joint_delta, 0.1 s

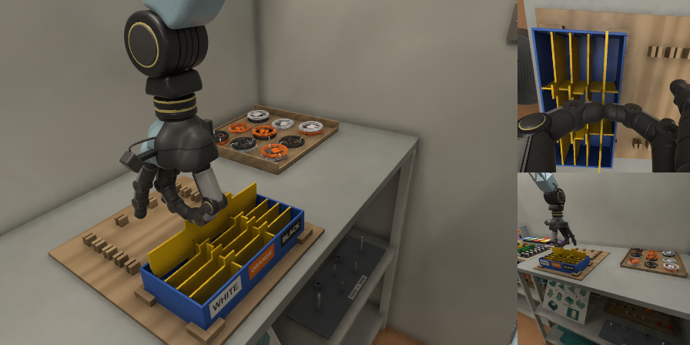R joints -23 30 -6 114 10 37 4, 618 202 981, -2 5 -100, 99 11 -1, 0, tips 0 -11 159, 30 95 177, 0 8 161, -30 96 176. Torso joints 549. Base. Camera 180 476 1339, 62 -62 -49, -73 -68 -5

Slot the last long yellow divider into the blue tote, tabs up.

R500502501502501497499500t500518487i500500500m500473479r500500500 B500500500
